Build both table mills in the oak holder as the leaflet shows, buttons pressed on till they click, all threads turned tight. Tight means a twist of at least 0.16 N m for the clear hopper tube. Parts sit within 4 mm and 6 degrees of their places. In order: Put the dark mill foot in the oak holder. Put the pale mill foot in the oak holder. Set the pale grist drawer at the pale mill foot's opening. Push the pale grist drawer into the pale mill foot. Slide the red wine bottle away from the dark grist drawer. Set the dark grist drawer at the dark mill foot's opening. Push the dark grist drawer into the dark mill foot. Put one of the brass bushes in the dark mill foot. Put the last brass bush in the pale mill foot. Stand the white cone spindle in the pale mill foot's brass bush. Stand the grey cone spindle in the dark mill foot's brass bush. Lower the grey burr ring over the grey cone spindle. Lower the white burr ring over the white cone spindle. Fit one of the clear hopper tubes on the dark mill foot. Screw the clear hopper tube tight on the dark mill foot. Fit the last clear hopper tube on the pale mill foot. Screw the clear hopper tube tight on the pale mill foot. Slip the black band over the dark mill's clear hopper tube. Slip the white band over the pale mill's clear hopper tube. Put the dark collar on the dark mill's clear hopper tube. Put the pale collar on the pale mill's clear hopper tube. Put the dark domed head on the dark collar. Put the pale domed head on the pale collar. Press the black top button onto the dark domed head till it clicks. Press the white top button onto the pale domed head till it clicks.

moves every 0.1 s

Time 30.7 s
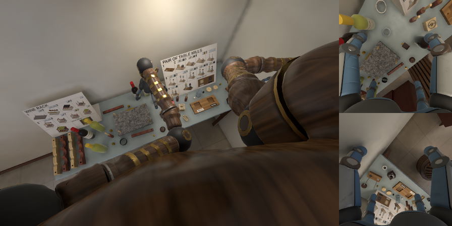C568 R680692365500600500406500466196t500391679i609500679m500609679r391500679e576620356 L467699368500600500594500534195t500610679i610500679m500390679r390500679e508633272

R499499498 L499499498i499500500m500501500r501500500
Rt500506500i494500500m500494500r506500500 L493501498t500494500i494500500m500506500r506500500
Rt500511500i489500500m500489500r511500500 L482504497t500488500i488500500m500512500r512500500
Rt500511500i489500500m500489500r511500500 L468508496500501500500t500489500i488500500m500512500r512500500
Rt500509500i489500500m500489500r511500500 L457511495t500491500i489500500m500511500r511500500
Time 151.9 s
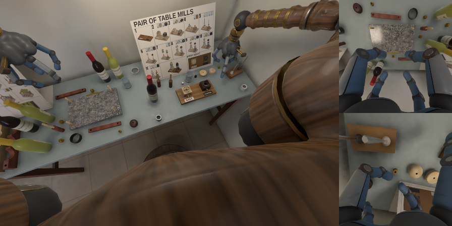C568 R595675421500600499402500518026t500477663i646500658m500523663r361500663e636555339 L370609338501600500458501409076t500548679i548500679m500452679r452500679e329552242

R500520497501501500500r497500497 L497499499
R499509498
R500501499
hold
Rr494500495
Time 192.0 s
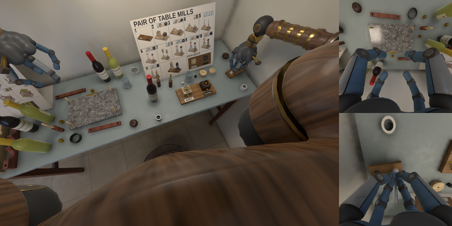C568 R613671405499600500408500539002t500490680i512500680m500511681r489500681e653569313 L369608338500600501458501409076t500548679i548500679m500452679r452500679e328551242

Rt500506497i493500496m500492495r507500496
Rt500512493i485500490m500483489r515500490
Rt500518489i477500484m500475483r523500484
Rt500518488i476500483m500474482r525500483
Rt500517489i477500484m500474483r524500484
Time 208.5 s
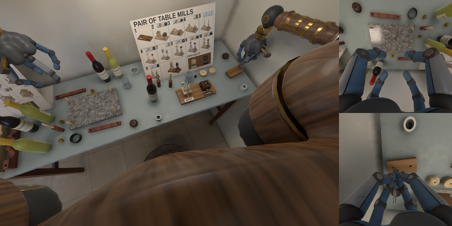C568 R623663411506600503408505539000t500491678i509500679m500510679r490500679e653567313 L369608338500600501458501409076t500548679i548500679m500452679r452500679e328552242

R461491476500500501500e502493497
R457490474e501496498
R455490473e500497500
R455491473500500501500e498496504
R455492473e498497505
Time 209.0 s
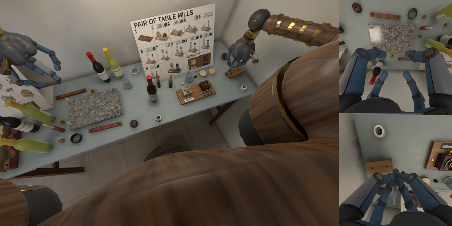C567 R601659398506600504408504539000t500491678i509500679m500510679r490500679e654564311 L369609338500600501458501409076t500548679i548500679m500452679r452500679e328552242

R455492474e496499509
R455492474500499501500e494499512
R455491473e494498513
R455491473e492499516
R456491474
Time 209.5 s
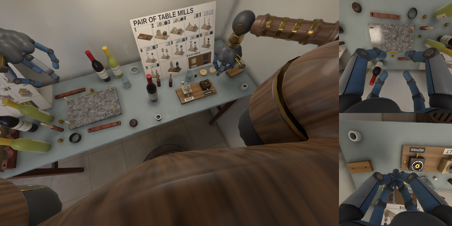C568 R576653384505600505408503539000t500491678i509500679m500510679r490500679e652561316 L369607338500600501458501409076t500548679i548500679m500452679r452500679e329551242

R461491476
R467492479500500501500
R478497486
R489502493
R497503497499500501500
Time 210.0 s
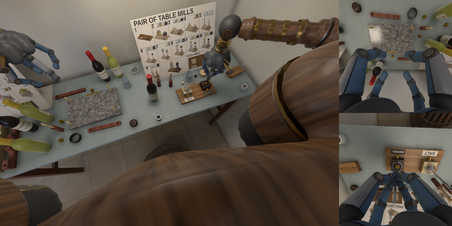C568 R562651375505600505408503539000t500491678i509500679m500510679r490500679e649563323 L369608338500600501458501409076t500548679i548500679m500452679r452500679e329551242

hold
hold
hold
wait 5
Rt500515491i477499485r523501485
hold
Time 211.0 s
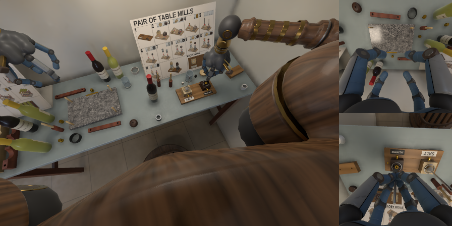C568 R561652375504600504408502539000t500491679i509500679m500510679r490500679e649563323 L369608338500600501458501409076t500548679i548500679m500452679r452500679e329551242

hold
hold
hold
hold
R501500499
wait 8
R499507499
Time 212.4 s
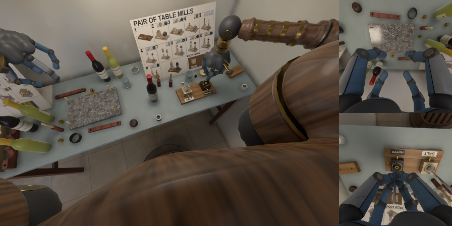C568 R561652375504600504408502539000t500491679i509500679m500510679r490500679e649563322 L369608338500600501458501409076t500548679i548500679m500452679r452500679e329551242

R498514499e497506505
R498514498
R499510499
hold
R500500499
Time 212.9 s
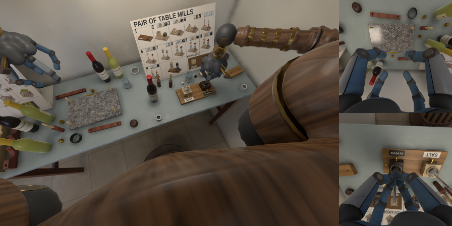C568 R561659375504600504408502539000t500491679i509500679m500510679r490500679e648567323 L369609338500600501458501409076t500548679i548500679m500452679r452500679e329552242

R500499498
hold
hold
hold
hold
R500505499
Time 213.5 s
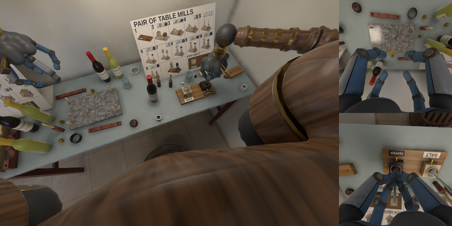C568 R561659374504600504408502539000t500491679i509500679m500510679r490500679e648567323 L369609338500600501458501409076t500548679i548500679m500452679r452500679e329552242

R500510499
R500507499
hold
hold
hold
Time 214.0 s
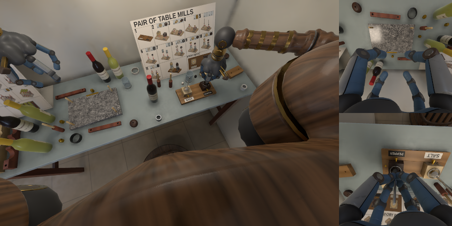C568 R560662374504600504408502539000t500491679i509500679m500510679r490500679e648569324 L369609338500600501458501409076t500548679i548500679m500452679r452500679e329552242

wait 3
R500500499t500508495i488500493m500488493r512500493
Rt500499500i499500500m500499500r501500500
Ri501500500m500501500r499500500
Rt500499500i502500500m500502500r499500500
Rt500499499i502500499m500502499r498500499
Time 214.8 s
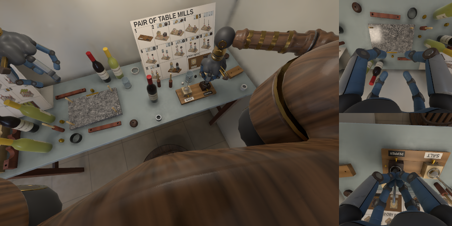C567 R560662375504600504408502539004t500489679i511500679m500512679r488500679e648569324 L369609338500600501458501409076t500548679i548500679m500452679r452500679e329552242

Rt500498499i503500499m500502499r498500499
Rt500491499i509500499m500509499r491500499
R500497499t500486500i514500500m500513500r486500500
R500490499t500483501i517500501m500517501r483500501
R501481499t500485501i516500501m500515501r485500501
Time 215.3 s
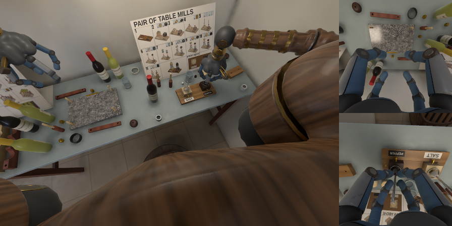C568 R560661374504600504408502539030t500475678i523500678m500524678r475500678e648569323 L369609338500600501458501409076t500548679i548500679m500452679r452500679e329552242

R501468499
R500458499e501475501
R500458499e499474501
R498464498e498478502
R493474495
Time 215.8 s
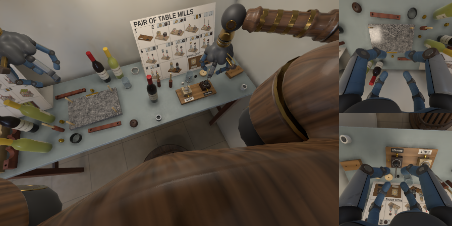C567 R561643374504600505408502539049t500466679i534500679m500534679r466500679e649556322 L369609338500600501458501409076t500548679i548500679m500452679r452500679e329552242

R486483492
R473489485
R462492479499500501500
R456494475e474497534
R454496473
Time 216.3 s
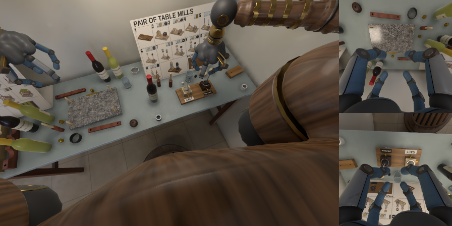C568 R544634366504600504408502539049t500466679i534500679m500534679r466500679e641553333 L369608338500600501458501409076t500548679i548500679m500452679r452500679e329551242

R453499472
R454502472499500501500
R456507471e459508538
R458513470e459512536
R460518470499499501500e457517533 Le500503502
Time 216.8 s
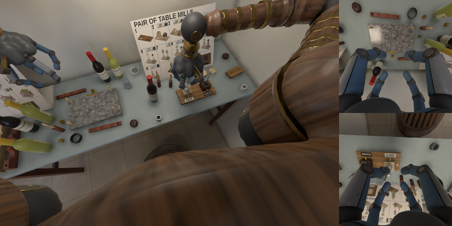C568 R522637352504600503408502539049t500466679i534500679m500534679r466500679e620557354 L369609338500600501458501409076t500548679i548500679m500452679r452500679e329552242

R462521469e456521530 Le500503502
R464523468499500502500e456523526
R466526468
R467527468499500502500
R468528469
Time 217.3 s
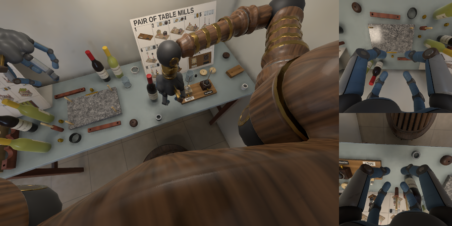C568 R499650333502600502408501539049t500466679i534500679m500534679r466500679e594568369 L369607338500600501458501409076t500548679i548500679m500452679r452500679e329551242

R470531469499500501500
R471532470499500501500
R476532474499500502500
R482532479e475526499
R490527487
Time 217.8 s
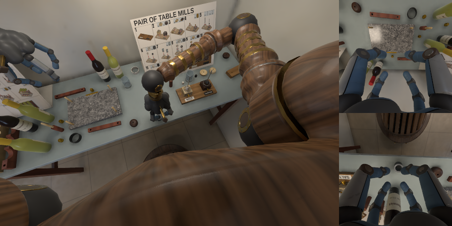C568 R485669319501600500408501539049t500466679i534500679m500534679r466500679e572586372 L369608338500600501458501409076t500548679i548500679m500452679r452500679e329551242

R497519494
R501510498
hold
R501499500500500501500
R501499500
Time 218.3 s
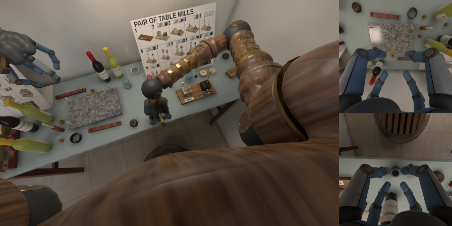C568 R483675317500600500408500539049t500466679i534500679m500534679r466500679e570590372 L369608338500600501458501409076t500548679i548500679m500452679r452500679e329552242

hold
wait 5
R502500500
hold
hold
hold
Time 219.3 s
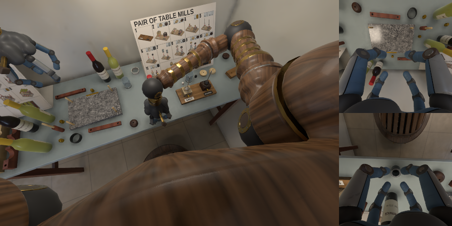C568 R483675318500600500408500539049t500466679i534500679m500534679r466500679e571590372 L369608338500600501458501409076t500548679i548500679m500452679r452500679e329552242

R501509499
R501518499
R502520499
R502516499
R501509499
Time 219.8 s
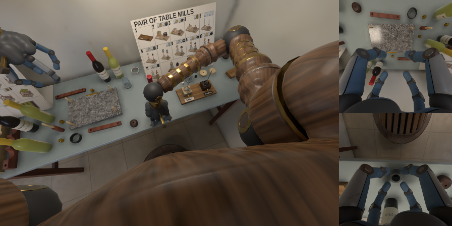C568 R484682318500600500408500539049t500466679i534500679m500534679r466500679e571595370 L369608338500600501458501409076t500548679i548500679m500452679r452500679e329552242

hold
hold
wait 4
Rt500505500i495500500m500495500r505500500
hold
Rt500505500i495500500m500495500r505500500
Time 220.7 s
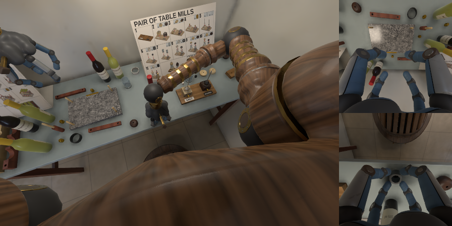C568 R483683318500600500408500539042t500469679i531500679m500531679r469500679e571595370 L369608338500600501458501409076t500548679i548500679m500452679r452500679e329552242

Rt500505500i495500500m500495500r505500500
Rt500505500i495500500m500495500r505500500
Rt500505500i495500500m500495500r505500500
Rt500501500i499500500m500498500r506500500
Rt500503498i495500498m500496498r504500498
Rt500508495i489500494m500489494r510500494
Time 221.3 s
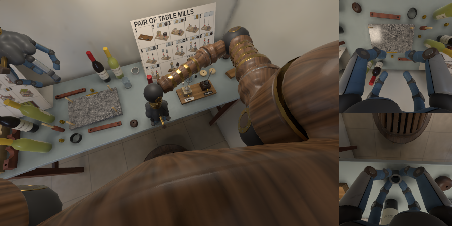C568 R483683318500600500408500539033t500474680i527500680m500526680r475500680e571595370 L369608338500600501458501409076t500548679i548500679m500452679r452500679e329552242

Rt500510495i485500493m500486493r513500493
Rr512500494
hold
Ri487500494
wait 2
R503489500499500500500
R505478502e505484504
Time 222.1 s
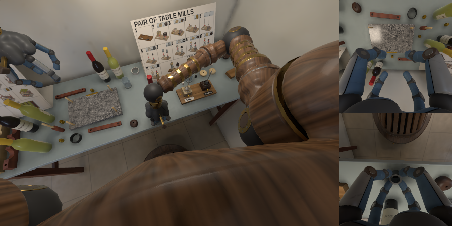C568 R484682318500600500408500539031t500475679i526500679m500525679r475500679e572594370 L369608338500600501458501409076t500548679i548500679m500452679r452500679e329552242

R510470509
R516465514500499500500t500509496i486500493r513500494
R523462520t500510495i484500492m500485492r514500493
R529463525499500500500t500512495i482500491m500483492r516500492
R531465528499500499500t500512494m500482491r517500491e546462492
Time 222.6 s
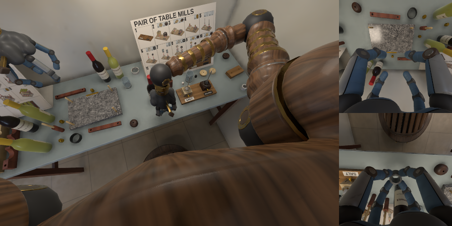C568 R493663327500600499408500538031t500475679i526500679m500525679r475500679e588579370 L369608338500600501458501409076t500548679i548500679m500452679r452500679e329552242

R532466528
R533467528
R534468528499499500500
R535470529
R536471528
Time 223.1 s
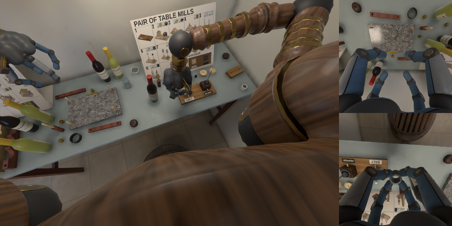C568 R509647341500600498407501537030t500475679i525500679m500525679r476500678e614561359 L369608338500600501458501409076t500548679i548500679m500452679r452500679e329552242

R538473527e539475471
R540475527e536477469
R542479526e535484467
R544483525e534489465
R546488527e531491465
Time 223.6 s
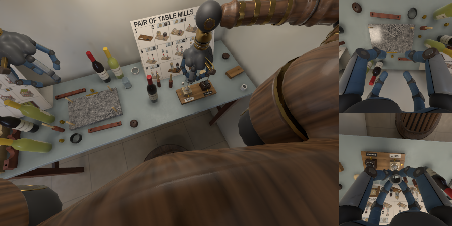C568 R533633358500600498407501537030t500475679i525500679m500525679r476500678e635551340 L369609338500600501458501409076t500548679i548500679m500452679r452500679e329552242

R547493527501501499500
R546496527
R544499526501501500500
R537500522e515500478
R529502517
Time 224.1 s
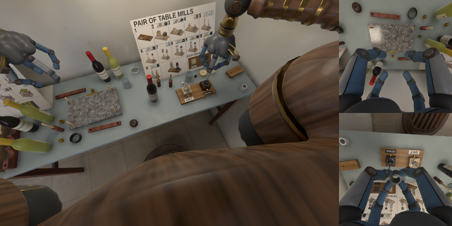C568 R557631372499600498408500538030t500475679i525500679m500525679r476500678e648551322 L369608338500600501458501409076t500548679i548500679m500452679r452500679e328552242

R516510509
R506519503501501499500
R501527500
R499534499e498518505 Le500501502
R499536498e498519506
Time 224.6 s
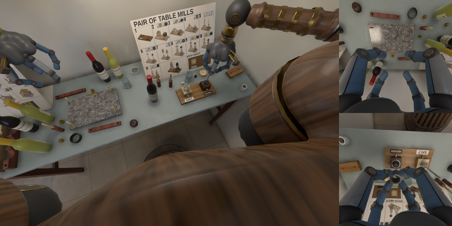C568 R562644375500600499408500539030t500475679i525500679m500525679r476500678e650558321 L369608338500600501458501409076t500548679i548500679m500452679r452500679e329552242

R500535498
R500531498
R500524499
R500512499
hold
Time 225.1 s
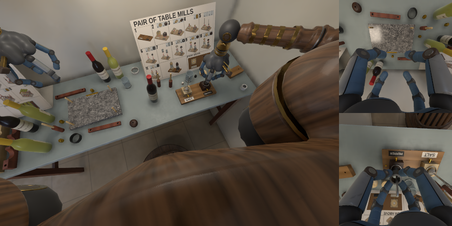C568 R561658375500600499408500539030t500475679i525500679m500525679r476500678e649567322 L369608338500600501458501409076t500548679i548500679m500452679r452500679e328552242

R500499498i481500490m501482491r516499492
hold
hold
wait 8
R499499499
hold
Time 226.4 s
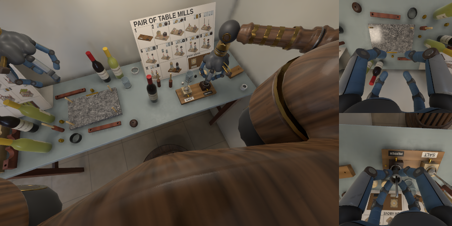C568 R561659375500600499408500539030t500475679i525500679m500525679r476500678e649567322 L369608338500600501458501409076t500548679i548500679m500452679r452500679e329552242

hold
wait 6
R500509499
R499520498e497510504
R499521498
R500516499
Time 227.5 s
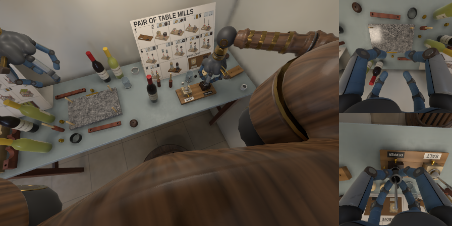C568 R561666375500600499408500539030t500475679i525500679m500525679r476500678e648571323 L369608338500600501458501409076t500548679i548500679m500452679r452500679e329552242

R500512499
R500509499
R500504499
hold
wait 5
R500500499t500506497i490500495m500491496r508499496
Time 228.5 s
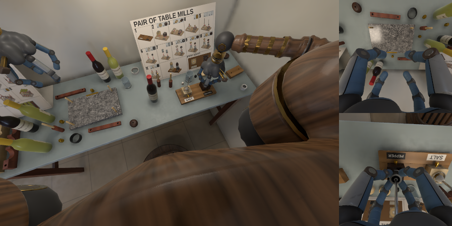C567 R561670375500600499408500539032t500474679i526500679m500526679r475500679e648574323 L369608338500600501458501409076t500548679i548500679m500452679r452500679e329552242

Rt500499500i499500500m500499500r501500500
Ri501500500m500501500r499500500
R500498499t500499500i502500500m500502500r498500500
R500492499t500498500m500502500
R500483499t500498499i502500499m500503499r498500499
R500470499t500493500i506500500m500507500r493500500
R500460498t500494500m500506500e502474501
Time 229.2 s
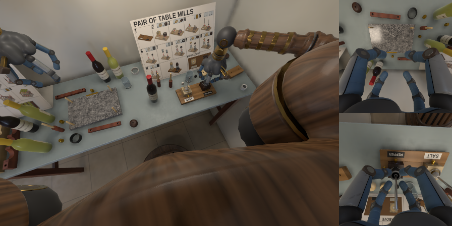C568 R561662375500600499408500539040t500470679i529500679m500530678r472500678e648570322 L369608338500600501458501409076t500548679i548500679m500452679r452500679e329552242

R500453498
R500452499
R500460499r499500500
R501471499
R503488500
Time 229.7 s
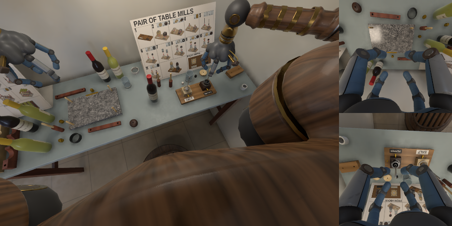C567 R561640375500600500408500539048t500466679i534500679m500534679r466500679e650556321 L369608338500600501458501409076t500548679i548500679m500452679r452500679e329552242

R508502502500500500500
R519512505e505504492
R530517507500501500500e509506484
R539519505e513509477
R545519501e514510471
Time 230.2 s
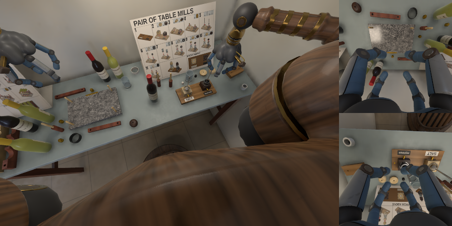C568 R573647378500600499408500540048t500466679i534500679m500534679r466500679e654559313 L369608338500600500458501409076t500548679i548500679m500452679r452500679e329552242

R548518499501500500500e515506470
R548519498e512510469
R547516497e510507471
R547517496e509506472
R547518496e507506475
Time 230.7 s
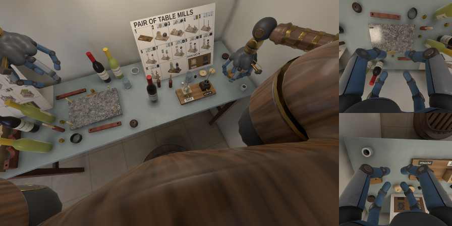C567 R600658377499600499408500539048t500466679i534500679m500534679r466500679e660564295 L369609338500600501458501409076t500548679i548500679m500452679r452500679e328552242

R548517496501500499500e506507475
R548518495e505506477
R546519495e504506480
R540519496
R532519497501499499500
